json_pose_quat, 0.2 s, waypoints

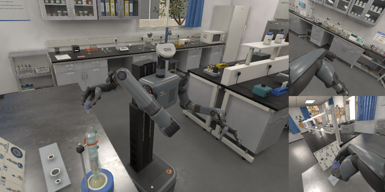R 76 -564 457, 22 -70 -68, -95 -30 0, 20, tips 17 29 123, 25 66 124, 6 66 124, -13 42 57. L 561 126 119, 35 -79 -51, -91 -41 -1, 96, tips 17 13 122, 29 -106 123, 6 -107 125, -18 -107 121. Base. Camera 777 -890 887, -62 63 -46, 70 71 3
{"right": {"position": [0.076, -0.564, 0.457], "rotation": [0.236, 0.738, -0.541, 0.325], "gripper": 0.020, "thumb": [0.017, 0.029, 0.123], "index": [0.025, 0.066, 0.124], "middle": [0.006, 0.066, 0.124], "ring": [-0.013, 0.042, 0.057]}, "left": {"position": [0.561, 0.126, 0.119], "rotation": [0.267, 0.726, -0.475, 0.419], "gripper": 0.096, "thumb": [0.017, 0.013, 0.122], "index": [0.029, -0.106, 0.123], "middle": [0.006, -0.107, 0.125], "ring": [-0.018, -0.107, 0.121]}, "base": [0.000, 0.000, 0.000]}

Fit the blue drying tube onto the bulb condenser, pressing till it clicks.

{"right": {"position": [0.116, -0.569, 0.481], "rotation": [0.238, 0.735, -0.546, 0.323], "gripper": 0.006, "thumb": [0.021, 0.061, 0.109], "index": [0.024, 0.049, 0.119], "middle": [0.006, 0.049, 0.117], "ring": [-0.013, 0.041, 0.057]}}
